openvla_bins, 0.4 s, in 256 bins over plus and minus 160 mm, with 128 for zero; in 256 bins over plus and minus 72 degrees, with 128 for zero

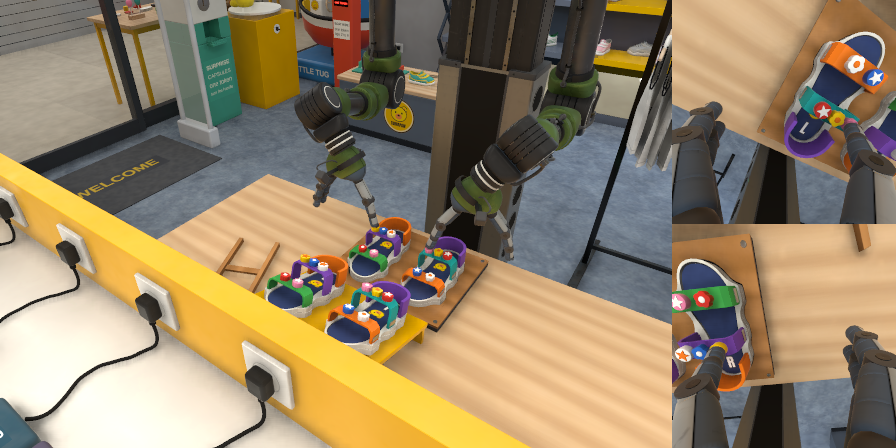R 22 -32 1088, 1 82 57, -80 -34 50, 126, tips 0 -76 145, 12 74 146, -12 74 147. L 264 44 966, 5 83 56, -97 -9 22, 126, tips 0 77 145, 12 -74 146, -12 -74 146. Base. Camera 691, -3 -82 -57

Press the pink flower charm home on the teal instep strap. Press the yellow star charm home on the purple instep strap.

128 126 126 128 128 128 255 128 128 128 128 128 128 128 128 128 128 125 127 128 128 128 255 128 127 129 128 128 128 128 128 128 128 128 128
